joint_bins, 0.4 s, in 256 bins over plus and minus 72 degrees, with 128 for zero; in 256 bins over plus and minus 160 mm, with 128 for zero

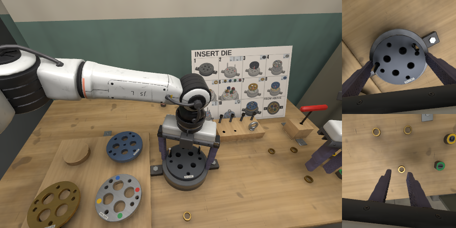R joints 111 78 -118 107 -88 82 -146, 403 -422 69, 0 -1 -100, -11 -99 1, 38. L joints 94 6 -103 88 -85 78 -110, 424 -33 50, 0 0 -100, -20 -98 0, 128. Torso joints 384. Base. Camera 153 3 500, 73 3 -68, 3 -100 0

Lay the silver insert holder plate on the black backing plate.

128 128 128 128 128 129 128 76 135 137 129 141 133 130 132 255 126 128 128 128
